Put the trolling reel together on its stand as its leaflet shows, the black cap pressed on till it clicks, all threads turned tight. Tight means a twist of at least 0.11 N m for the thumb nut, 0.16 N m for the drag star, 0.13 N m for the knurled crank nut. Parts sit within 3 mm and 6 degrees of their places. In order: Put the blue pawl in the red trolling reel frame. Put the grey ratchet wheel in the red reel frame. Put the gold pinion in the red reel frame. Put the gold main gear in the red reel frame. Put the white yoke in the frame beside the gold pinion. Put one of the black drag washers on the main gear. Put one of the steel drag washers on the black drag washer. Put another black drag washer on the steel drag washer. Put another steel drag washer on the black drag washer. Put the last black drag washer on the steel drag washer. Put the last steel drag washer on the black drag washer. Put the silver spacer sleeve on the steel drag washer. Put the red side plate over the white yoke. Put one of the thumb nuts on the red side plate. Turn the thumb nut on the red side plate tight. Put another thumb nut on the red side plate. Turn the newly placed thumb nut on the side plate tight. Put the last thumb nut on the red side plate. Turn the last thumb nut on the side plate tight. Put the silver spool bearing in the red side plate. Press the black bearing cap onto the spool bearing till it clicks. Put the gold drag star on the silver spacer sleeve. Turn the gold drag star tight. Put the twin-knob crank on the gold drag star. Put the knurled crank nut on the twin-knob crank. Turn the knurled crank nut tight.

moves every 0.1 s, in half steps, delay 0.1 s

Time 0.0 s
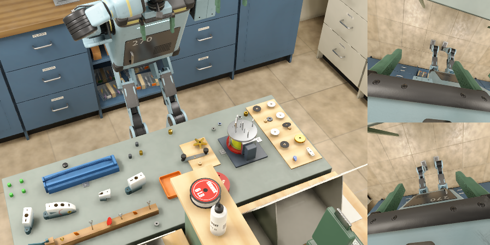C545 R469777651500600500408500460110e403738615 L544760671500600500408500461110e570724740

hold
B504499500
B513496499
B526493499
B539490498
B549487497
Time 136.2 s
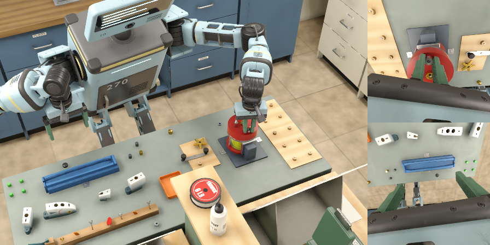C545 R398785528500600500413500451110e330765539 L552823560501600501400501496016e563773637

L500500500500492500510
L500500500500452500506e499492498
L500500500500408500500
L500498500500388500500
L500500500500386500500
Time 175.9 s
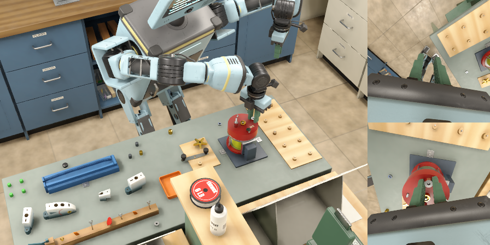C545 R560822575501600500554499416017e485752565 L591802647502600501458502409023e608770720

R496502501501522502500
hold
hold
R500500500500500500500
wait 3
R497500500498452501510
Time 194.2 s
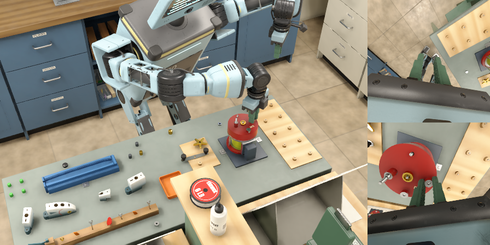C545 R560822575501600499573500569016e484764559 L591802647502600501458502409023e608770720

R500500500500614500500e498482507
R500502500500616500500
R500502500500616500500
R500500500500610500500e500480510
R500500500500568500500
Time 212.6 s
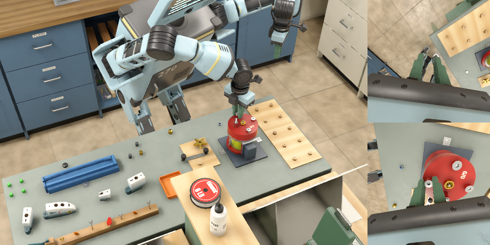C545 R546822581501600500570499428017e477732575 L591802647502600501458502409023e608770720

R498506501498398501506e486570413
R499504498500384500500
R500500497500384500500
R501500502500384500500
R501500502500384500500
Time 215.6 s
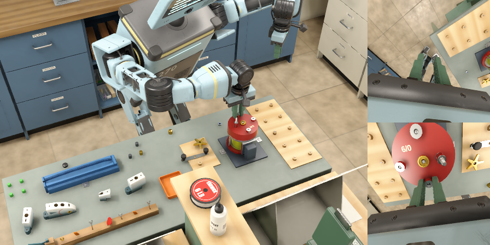C545 R546823581501600500402501482017e474766550 L591802647502600501458502409023e608770720

R501500502502614499500
R501500502502614499500
R501502502502614499500e497480505
R501502502502616499500
R501502502502616499500
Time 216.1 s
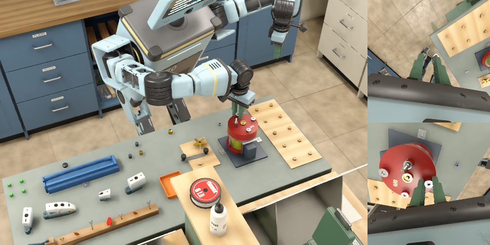C545 R546822581501600500439501579017e474760552 L591802647502600501458502409023e608771719

R501502502500614500500e499472511
R501502502500614500500
R503502500502614499500
R503502500502614499500e501474514
R501502502500614500500
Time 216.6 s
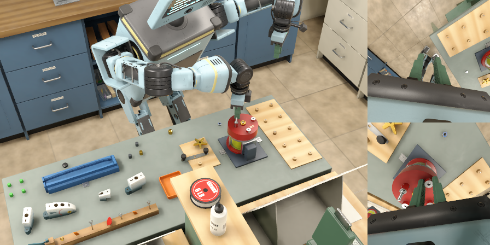C545 R546822581502600499543500590017e474753556 L591802647502600501458502409023e608770720

R500502500500614500500
R500502500500614500500
R500502500501614502500e502470522
R500502500503616500500
R500502500500614500500
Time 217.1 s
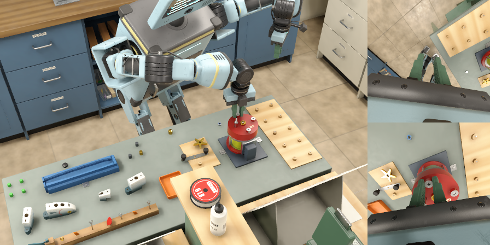C545 R546822581501600499600499502017e475745561 L591802647502600501458502409023e608770720

R498502501500614500500
R497502500500614500500
R497504500501614502500e508468535
R497504500501606502500
R497504500500566503500
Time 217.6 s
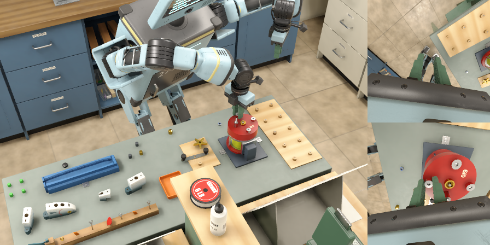C545 R546822581501600500550499413017e476737569 L591802647502600501458502409023e608770720

R496504501500522503500
hold
hold
R500500500500500500500
hold
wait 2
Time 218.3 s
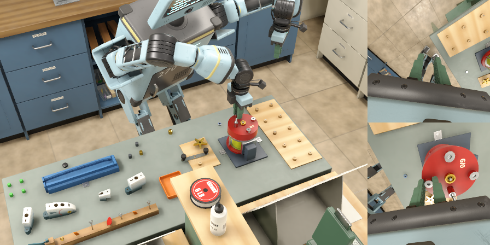C545 R546822581501600500540499408017e477736570 L591802647502600501458502409023e608770720

R498502501500448500510
R497502500500400500506
R497502500500386500500
R502500499500384500500
R503500500500384500500
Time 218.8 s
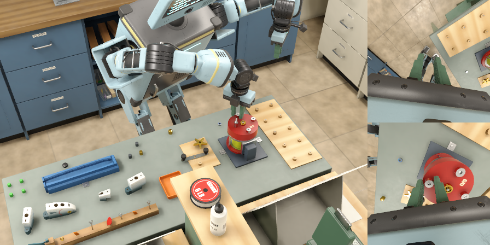C545 R546823581500600500594499467023e475743563 L591802647502600501458502409023e608770720

R502500499499384498500
R500500500499384498500
R500500500500384500500e499524483
R500500500500384500500
R500500500499384498500
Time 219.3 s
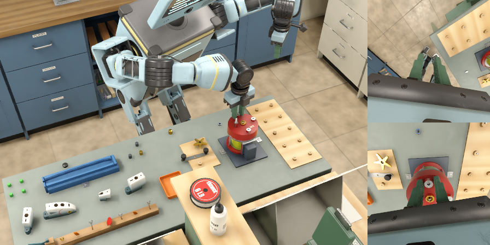C545 R546822581501600499578500562023e474749558 L591802647502600501458502409023e608770720

R500500500499384498500
R501500502498384501500
R500500500498384501500
R500500500500384500500e500522490
R502500499500384500500
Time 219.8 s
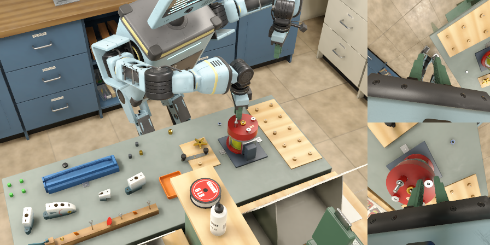C545 R546823581501600500468501595023e474758553 L591802647502600501458502409023e608770720

R500500500500384500500
R500500500499384498500
R500502500499386498500e499518493
R500500500498384501500
R500500500498384501500
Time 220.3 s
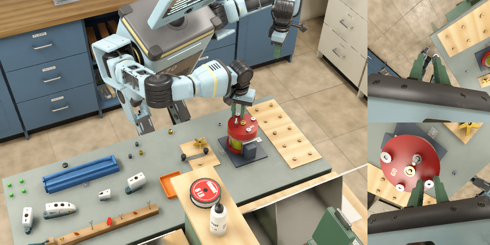C545 R546823581501600500401501513023e474764551 L591802647502600501458502409023e608770720

R500500500500384500500
R500500500500384500500e503514497
R500500500497384500500
R500500500497384500500
R500500500498384501500
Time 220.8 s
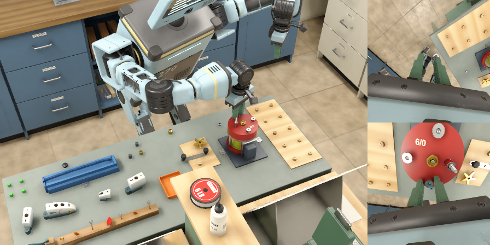C545 R546823581501600500445500417023e474769550 L591802647502600501458502409023e608770720

R502500499498400501477
R500502500500482500500e501496502
R500500500500570500500
R500500500502608499500
R500500500502614499500
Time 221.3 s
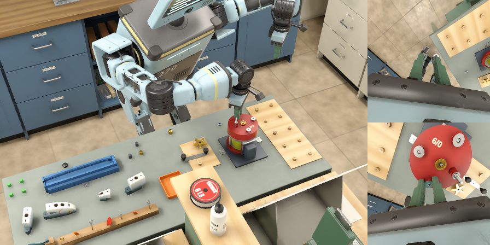C545 R546823581501600500440500420017e475769550 L591802647502600501458502409023e608770720

R500500500503614500500e500484503
R501500502503614500500
R501500502502616499500
R501500502502616499500e495480504
R503500503502614499500
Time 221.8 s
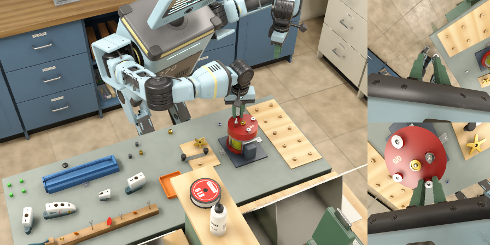C545 R546823580501600500402501518017e474764551 L591802647502600501458502409023e608770720

R503500503502614499500
R503500503502614499500e499474508
R504500502502614499500
R504500502502614499500
R504500502502608499500
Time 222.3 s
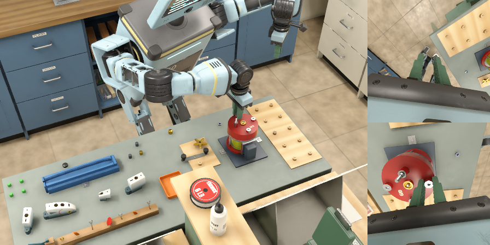C545 R545823580501600500461501592017e474759553 L591802647502600501458502409023e608770720

R504500502502582499500
R503500500500554500500e502484509
R504500499500540500500
R504502499499538498500
R504502499499538498500
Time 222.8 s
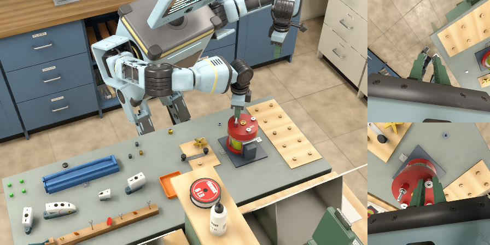C545 R545823581501600499527500596017e474754555 L591802647502600501458502409023e608770720

R504502499500542500500
R504502499500570500500
R503502500499600498500e500474516
R502502499499612498500
R502502499500614500500
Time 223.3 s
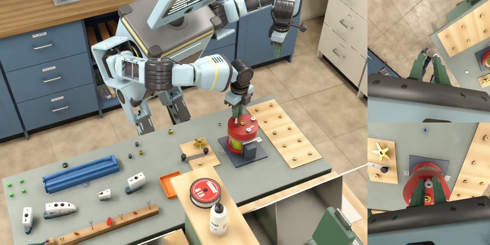C545 R546823581501600499586500551017e474750558 L591802648502600501458502409023e608770720

R502502499500614500500e503468523
R502502499500614500500
R499502498500614500500
R499504498500614500500
R499504498500614500500
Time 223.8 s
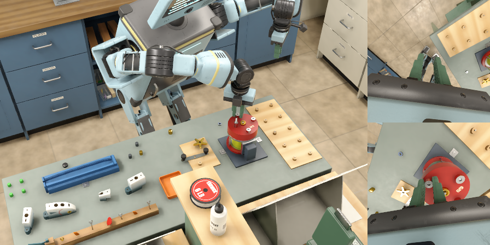C545 R546822581501600500585499447017e475742564 L591802647502600501458502409023e608770720

R497504500498606501500e507470533
R497504500500566503500
R497504500501524502500
hold
hold
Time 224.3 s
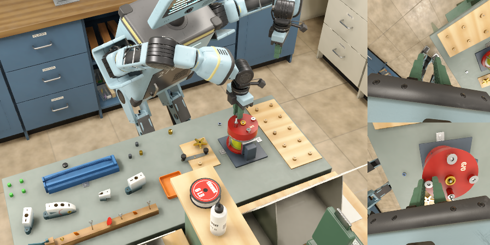C545 R546822581501600500547499412017e476737568 L591802647502600501458502409023e608770720

R500500500500500500500
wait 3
R497502500500448500510
R497502500498400501506
R499502498498386501500
R500500500500384500500
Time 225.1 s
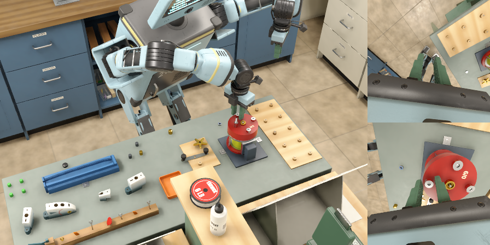C545 R546823581500600499583499444023e476742564 L591802647502600501458502409023e608770720

R502500499500384500500
R501500502500384500500
R501500502500386500500
R500500500500386500500e496524483
R502500499500386500500
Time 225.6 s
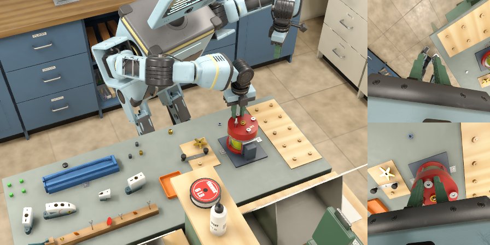C545 R546823581501600499587500549023e475751557 L591802647502600501458502409023e608770720

R500500500499384498500
R500500500499384498500
R500500500500386500500
R502500499500386500500e500520490
R500500500500384500500
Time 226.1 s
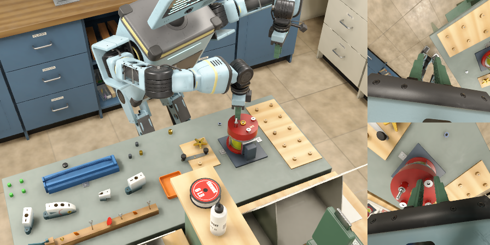C545 R546823581501600500495500600023e474758553 L591802647502600501458502409023e608770720

R501500502498384501500
R500502500497386500500
R500500500500386500500
R500500500500384500500
R500500500500384500500e503514497
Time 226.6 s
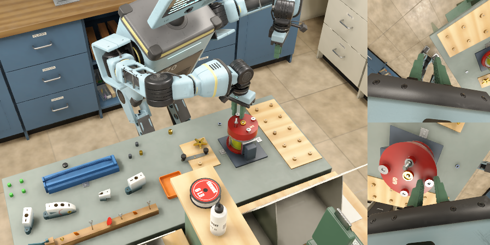C545 R546823581501600500408501540023e474764551 L591802647502600501458502409023e608770720

R500500500498386501500
R500500500497386500500
R500500500500386500500
R499500498500384500500
R500500500498384501500e502510499
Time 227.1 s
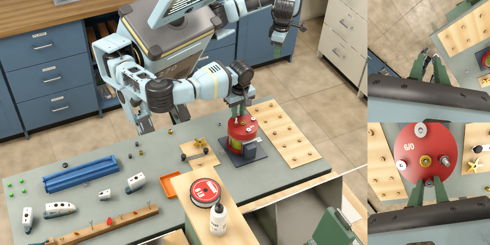C545 R546823581501600501423501436023e474769550 L591802647502600501458502409023e608770720

R500500500497384500500
R501500502500400500477
R500500500500484500500
R500500500500570500500
R500500500500608500500e497482503
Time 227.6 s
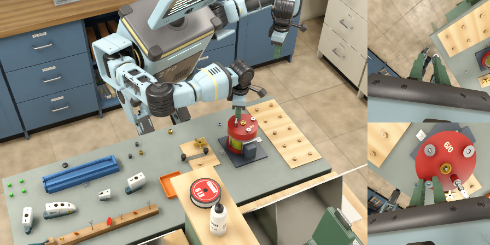C545 R546823581501600500471500404017e475770550 L591802647502600501458502409023e608770720

R500500500502616499500
R501500502502614499500
R501500502503614500500e500484503
R501500502502614499500
R503502503502614499500
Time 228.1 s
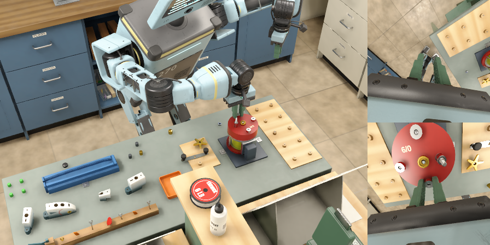C545 R546823580501600500402501482017e474766551 L591802647502600501458502409023e608770720

R503502503502616499500e499482506
R503502503502614499500
R504502502502614499500
R504502502502614499500e499476508
R504502502502614499500
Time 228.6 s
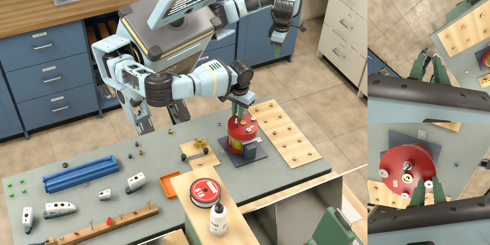C545 R545823580501600500439501579017e474760552 L591802647502600501458502409023e608770720

R504502502500614497500
R504502502500614497500
R506502501502614499500e501472514
R506502501500616500500
R504502499500616500500
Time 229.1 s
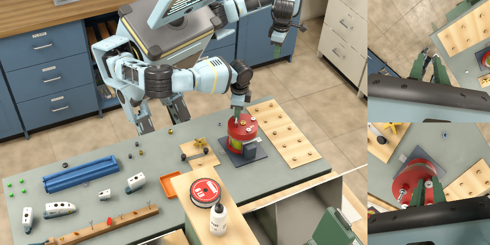C545 R545823581501600500543500590017e474753556 L591802647502600501458502409023e608770720

R504502499499614498500
R503502500499614498500
R502502499500614500500e504472520
R502504499500614500500
R502504499500614500500
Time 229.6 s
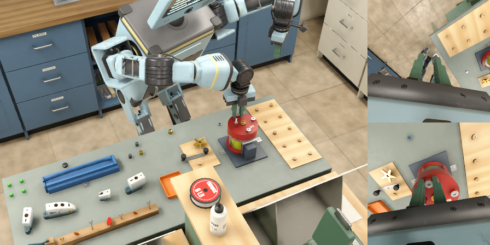C545 R546823581501600499600500503017e475746560 L591802647502600501458502409023e608770720

R500504500500616500500e504468527
R499504498500614500500
R499504498500606500500
R497504500500566500500
hold
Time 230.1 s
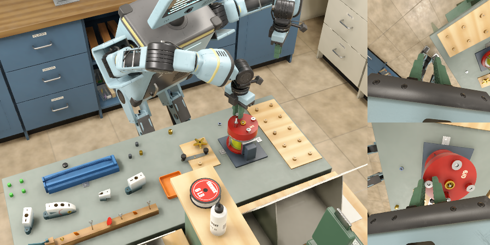C545 R546822581501600499554499416017e476739567 L591802648502600501458502409023e608770720

R497504500500502503500
hold
hold
R500500500500500500500
hold
hold
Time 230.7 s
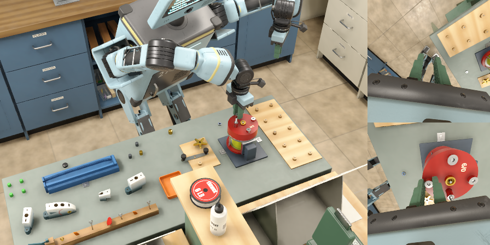C545 R546822581501600499550499413017e476739567 L591802647502600501458502409023e608770720

hold
R500502500500452500510
R497502500500404500506
R499502498500388500500
R502502499500390500500
R501500502500390500500
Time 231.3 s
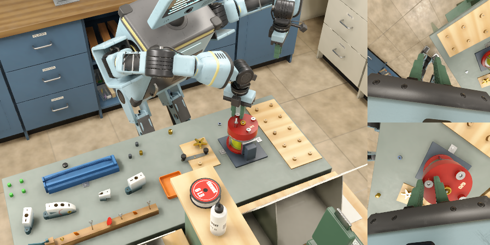C545 R546823581500600499597499474023e475745561 L591802647502600501458502409023e608770720

R500500500500390500500
R500500500499390498500
R502500499499388498500
R502500499498388501500e501522489
R500500500498390501500
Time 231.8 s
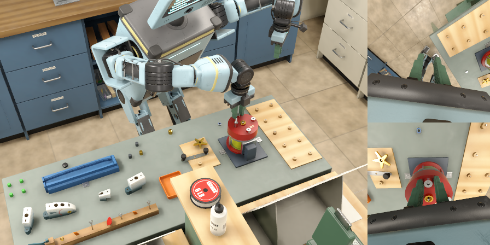C545 R546823580501600499569500572023e475753556 L591802647502600501458502409023e608770720

R501500502500390500500
R500500500500390500500
R499500498500390500500
R500500500500388500500e499516493
R501500502500388500500
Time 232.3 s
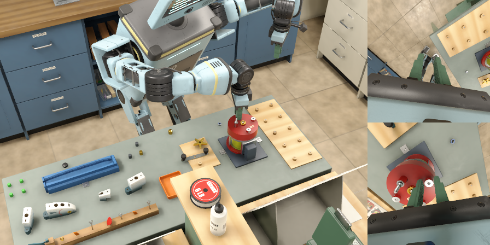C545 R546823581501600500481500598023e474759553 L591802647502600501458502409023e608770720

R501500502499388498500
R500500500499390498500
R500500500498390501500
R500500500498390501500
R502500499500390500500e500510497
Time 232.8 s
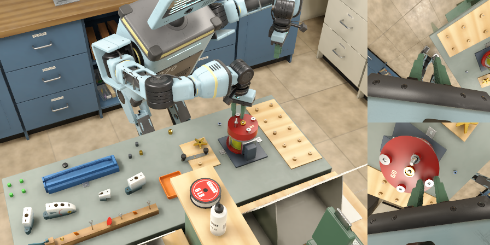C545 R546823581501600500402501520023e474765551 L591802647502600501458502409023e608770720

R499500498500390500500
R500500500498388501500
R500502500498388501500
R500500500500390500500
R499500498500390500500
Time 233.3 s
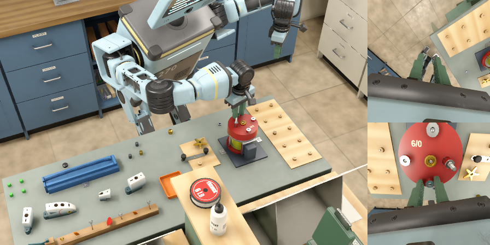C545 R546823581501600500435501424023e475769550 L591802647502600501458502409023e608770720

R500500500497404500477
R500500500498482501500e501498502
R501500502500568500500
R501500502502604499500
R501500502502610499500e497480503
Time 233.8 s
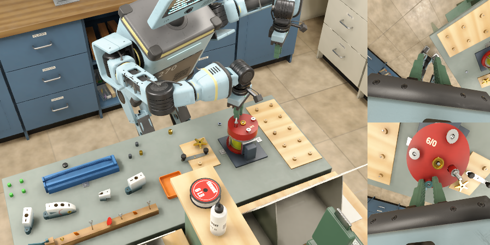C545 R546823580501600500431500428017e475769550 L591802647502600501458502409023e608770720

R501500502502612499500
R501500502502612499500
R503500503502612499500
R503500503502610499500e498484504
R503500503502610499500
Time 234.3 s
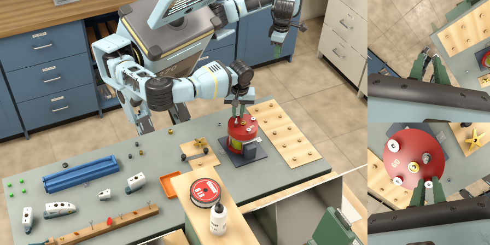C545 R546823580500600499401500516017e474766551 L591802647502600501458502409023e608770720

R505502503502610499500e501480507
R505502503500610497500
R505502503500610497500
R505502503500610497500e499478508
R507502502500612497500
